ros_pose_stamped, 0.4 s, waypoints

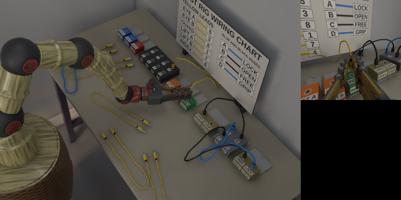R 724 272 92, 99 -3 -12, -3 -100 1, 13. Base. Camera 354 -866 1502, 11 62 -78, 99 -17 1
pose: {position: {x: 0.7238, y: 0.2721, z: 0.0917}, orientation: {x: 0.750, y: -0.007, z: 0.662, w: 0.013}}
gripper: {position: 0.0127}
base: {forward: 0.0000, left: 0.0000, turn_left: 0.000}

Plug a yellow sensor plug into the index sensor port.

pose: {position: {x: 0.7248, y: 0.2707, z: 0.0858}, orientation: {x: 0.751, y: -0.004, z: 0.660, w: 0.016}}
gripper: {position: 0.0000}
base: {forward: 0.0001, left: 0.0000, turn_left: 0.000}
